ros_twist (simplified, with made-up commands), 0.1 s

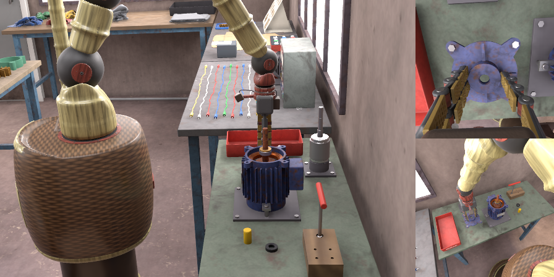R 575 52 103, -1 0 -100, -26 -97 0, 53. Base. Camera 153 -1464 796, 14 91 -39, 98 -18 -5

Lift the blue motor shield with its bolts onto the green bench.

twist: {linear: {x: 0.000, y: -0.001, z: -0.152}, angular: {x: 0.00, y: 0.00, z: 0.00}}
gripper: {position: 0.043}
cmd_vel: {linear: {x: 0.000, y: 0.000}, angular: {z: 0.00}}
